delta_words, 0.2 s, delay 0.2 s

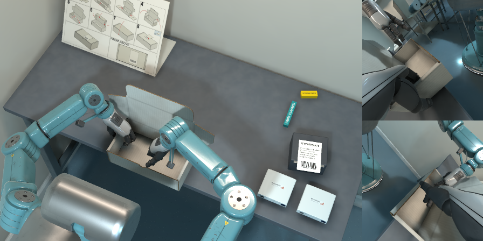R -51 1527 790, 40 92 -4, -82 38 42, 0, tips 64 96 80, 23 81 105, 5 84 111. L -235 1620 921, -7 100 5, -91 -9 42, 25, tips 15 -27 124, 21 -67 126, 5 -67 125. Base. Camera 2454, -1 85 52, 100 1 0

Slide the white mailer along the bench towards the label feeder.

R right 83 down 20 near 22 tipnear 4 tipright 7t500500499i500501500m500500500 L down 1t500500500i500500500m500500500 B500500500
